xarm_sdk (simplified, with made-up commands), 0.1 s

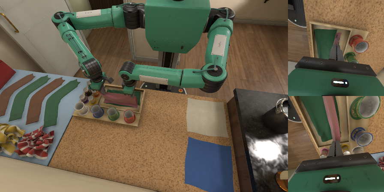R 457 -379 120, 3 0 -100, 100 -2 3, 2. L 459 -192 124, 3 0 -100, 100 -2 3, 2. Base. Camera 872 -23 817, -51 -12 -85, -18 98 -3
right.set_servo_cartesian([456.8, -379.1, 119.5, 178.5, 0.2, 88.7])
right.set_gripper_position(17)
left.set_servo_cartesian([459.0, -191.6, 124.2, 178.2, -0.1, 88.9])
left.set_gripper_position(14)
base.move(0.0, 0.0, 0.0)

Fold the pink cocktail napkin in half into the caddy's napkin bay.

right.set_servo_cartesian([469.8, -378.8, 115.8, 178.9, 0.0, 89.2])
right.set_gripper_position(39)
left.set_servo_cartesian([472.3, -191.0, 125.5, 179.1, 0.1, 89.4])
left.set_gripper_position(5)
